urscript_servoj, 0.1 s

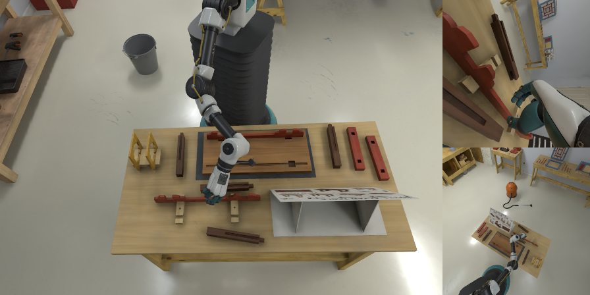R joints 13 54 61 5 -73 35, 310 -772 64, -48 -28 -83, 51 -86 -1, 29, tips 15 25 125, 24 69 126, 7 69 125, -10 41 66, -22 39 59. Torso joints 343. Base. Camera 634 -1102 1156, -31 42 -85, 86 51 -6
servoj([0.2267, 0.9449, 1.0636, 0.0839, -1.2668, 0.6080])
rq_move(178)
set_thumb([0.015, 0.025, 0.125])
set_index([0.024, 0.069, 0.126])
set_middle([0.007, 0.069, 0.125])
set_ring([-0.010, 0.041, 0.066])
set_little([-0.022, 0.039, 0.059])
set_torso([0.343])
set_base([0.000, 0.000, 0.0000])

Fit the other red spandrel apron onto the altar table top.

servoj([0.2352, 0.9281, 1.0317, 0.0573, -1.2404, 0.6225])
rq_move(183)
set_thumb([0.015, 0.027, 0.125])
set_index([0.024, 0.068, 0.126])
set_little([-0.021, 0.039, 0.059])
set_base([0.000, 0.000, -0.0002])
